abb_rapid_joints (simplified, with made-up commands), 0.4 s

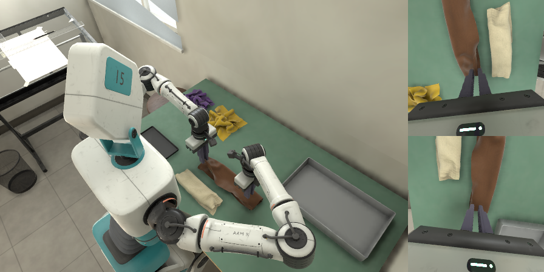R joints 110 58 -108 124 -82 83 -28, 373 -237 83, 0 0 -100, 100 1 0, 13. L joints 101 17 -97 109 99 -83 2, 360 12 84, 0 0 -100, -100 -1 0, 13. Torso joints 274. Base. Camera -42 -532 1025, 40 52 -76, 74 -67 -7
T_ROB_R: MoveAbsJ [110.0,58.4,-108.3,123.5,-81.9,83.2,-27.5], v10, fine, tool0;
T_ROB_R: g_MoveTo 12.6;
T_ROB_L: MoveAbsJ [101.1,16.5,-96.8,109.0,99.0,-83.2,1.6], v10, fine, tool0;
T_ROB_L: g_MoveTo 12.6;
Set_torso [274.1];
Set_base [0.0,0.0,0.0];

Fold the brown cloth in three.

T_ROB_R: MoveAbsJ [110.5,57.0,-107.3,122.0,-80.6,83.9,-27.7], v40, fine, tool0;
T_ROB_L: MoveAbsJ [101.7,15.9,-95.9,107.1,100.0,-84.2,0.5], v30, fine, tool0;
Set_base [-0.2,0.0,0.0];
